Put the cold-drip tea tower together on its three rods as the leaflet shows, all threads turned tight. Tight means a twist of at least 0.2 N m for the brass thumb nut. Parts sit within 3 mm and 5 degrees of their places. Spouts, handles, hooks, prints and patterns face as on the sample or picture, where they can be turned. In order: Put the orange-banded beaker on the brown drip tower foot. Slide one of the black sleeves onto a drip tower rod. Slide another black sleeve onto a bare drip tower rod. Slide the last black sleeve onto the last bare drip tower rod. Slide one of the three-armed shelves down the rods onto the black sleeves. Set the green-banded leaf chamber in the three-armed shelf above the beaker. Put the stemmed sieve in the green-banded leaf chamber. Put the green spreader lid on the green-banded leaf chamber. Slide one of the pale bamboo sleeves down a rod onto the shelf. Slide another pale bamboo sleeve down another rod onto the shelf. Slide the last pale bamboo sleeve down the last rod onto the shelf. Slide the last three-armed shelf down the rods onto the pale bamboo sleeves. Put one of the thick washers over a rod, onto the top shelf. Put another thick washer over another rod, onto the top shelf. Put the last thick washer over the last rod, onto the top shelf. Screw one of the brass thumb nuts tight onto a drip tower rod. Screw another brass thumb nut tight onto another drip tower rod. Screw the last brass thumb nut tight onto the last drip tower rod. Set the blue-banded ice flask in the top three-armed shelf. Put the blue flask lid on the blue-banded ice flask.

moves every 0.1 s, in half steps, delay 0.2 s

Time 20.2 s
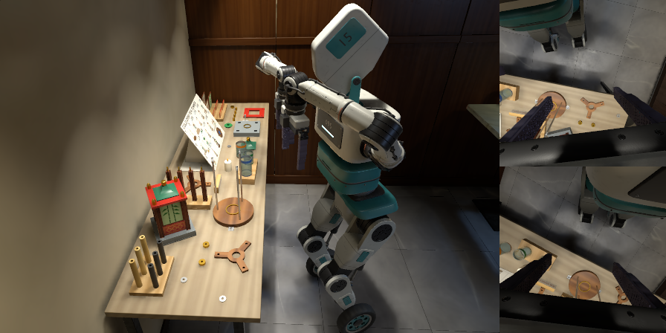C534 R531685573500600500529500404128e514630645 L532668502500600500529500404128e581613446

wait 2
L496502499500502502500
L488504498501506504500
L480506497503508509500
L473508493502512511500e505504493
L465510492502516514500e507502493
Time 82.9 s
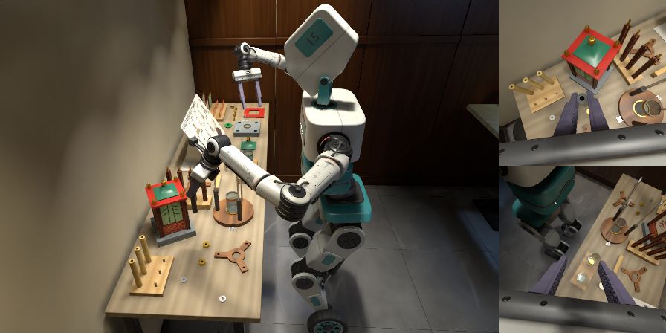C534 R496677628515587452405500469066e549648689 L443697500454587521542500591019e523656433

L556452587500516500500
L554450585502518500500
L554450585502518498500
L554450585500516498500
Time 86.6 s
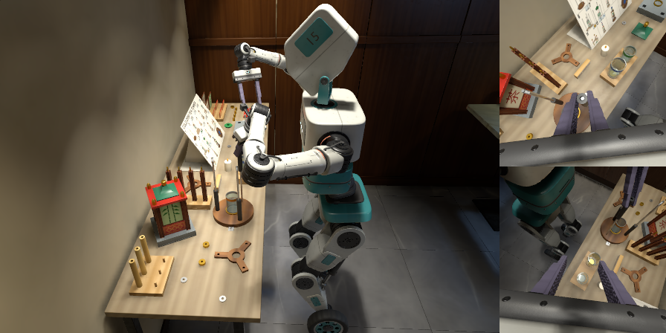C534 R497677628515587452405500469066e549648689 L481701559467586538574500567019e501651459

L500562500
L500562498
L500562500
L500562500
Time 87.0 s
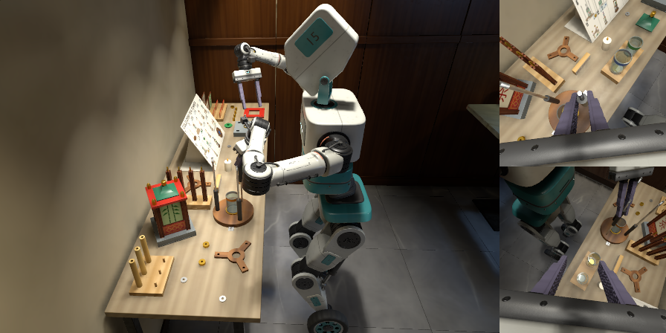C534 R497677628515587452405500469066e549648689 L481715559467587538575500567019e500659459

L500562500
L500562498e502532500
L500562500e501530504
L500560500e501532504
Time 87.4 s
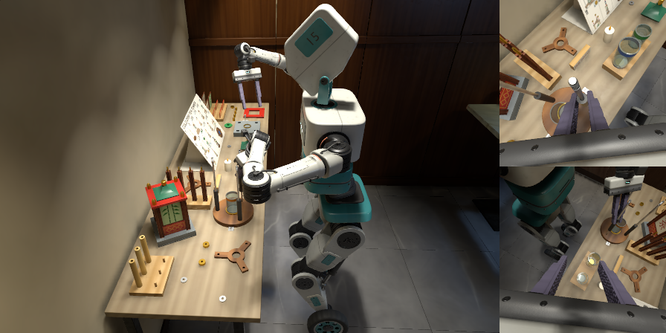C534 R496677628515587452405500469066e549648689 L481728559467587538575500567019e500667459

L500556500e502532502
L500540500
L500524498
hold
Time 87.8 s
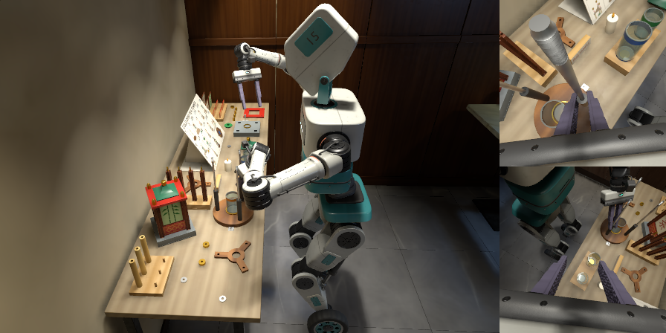C534 R496677628515587452405500469066e549648689 L481740559467587538575500567019e500673459

L500506498
hold
hold
L500500500500500500500
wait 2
R500500500
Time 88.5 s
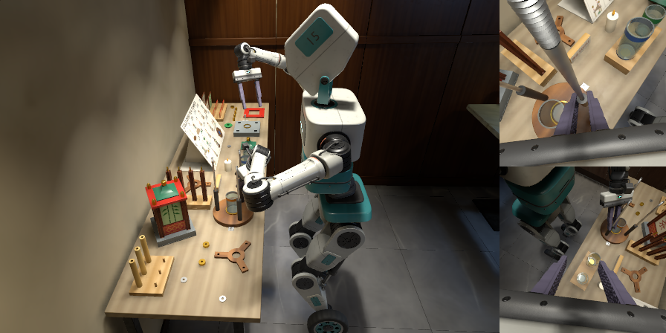C534 R497677628515587452405500469066e549648689 L481741559466586538575500567019e500674459

R500500500500500500480 L500500500500500500515
R494508497500504500500
R487516492500512500500
R478530486500522500500 L503492494
R469542482500530500500 L510478488498500500500
R461550479500536500500 L515458482
